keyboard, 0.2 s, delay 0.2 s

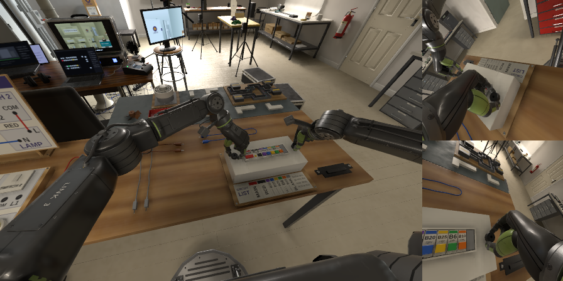R 346 464 412, -1 100 -1, 34 1 94, 10, tips 14 30 124, 16 63 126, 7 45 63, -10 43 56, -22 42 51. L 90 464 359, 0 100 0, -92 0 40, 10, tips 15 -29 124, 15 -63 125, 7 -45 62, -10 -43 56, -22 -42 51. Camera 562, 0 73 69, 100 0 0

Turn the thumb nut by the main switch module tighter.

R> e3 x10 index -1 1 1 L> s1 e2 x10
